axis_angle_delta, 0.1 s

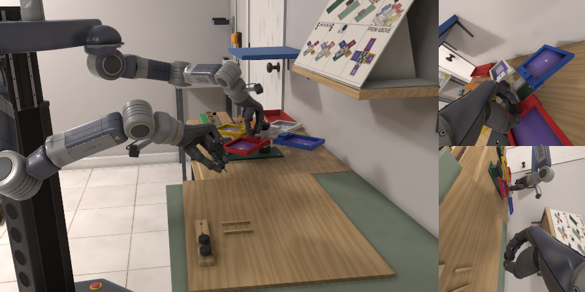R 631 34 157, 64 28 -72, -21 96 19, 18, tips 15 29 124, 24 62 126, 7 63 125, -10 43 56, -22 42 51. L 485 484 110, 0 0 -100, -17 -99 0, 19, tips 16 -29 124, 24 -62 125, 6 -62 125, -10 -40 60, -21 -40 54. Base. Camera 1159 -792 517, -51 80 -31, 85 53 -2

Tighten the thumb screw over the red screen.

right position: -0.1 0.0 0.0; rotation: -0.71 -0.69 -0.14 0.1; gripper: 0.4; thumb: 0.2 1.4 -0.4; index: -0.1 -1.0 -0.3; middle: 0.0 -0.4 -0.1; ring: 0.0 0.0 0.0; little: 0.1 -0.1 0.0
left position: -0.1 0.0 -0.1; rotation: -0.02 -0.01 -1.00 27.0; gripper: 0.3; thumb: 0.0 -1.0 -0.2; index: -0.1 0.6 -0.2; middle: -0.1 0.4 -0.1; ring: 0.0 0.0 -0.2; little: 0.0 0.0 -0.2
base: 0.0 0.0 0.0
